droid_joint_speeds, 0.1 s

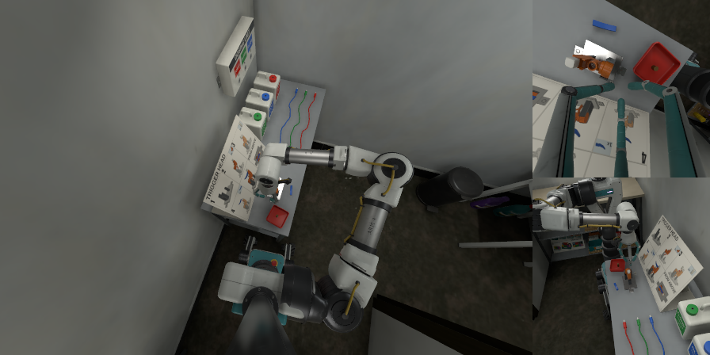R joints 113 18 -105 111 -79 76 100, 394 51 95, -1 0 -100, -98 19 1, 30, tips 0 -21 200, 19 10 200, -19 11 199. Torso joints 249. Camera 147 7 987, 35 8 -93, 20 -98 0

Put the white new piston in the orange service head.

[-0.19, -0.09, -0.10, -0.17, -0.17, -0.09, -0.29, 0.83, 0.000, 0.000, 0.000, 0.000, 0.000, 0.000, 0.000, 0.000, 0.000, 0.000]
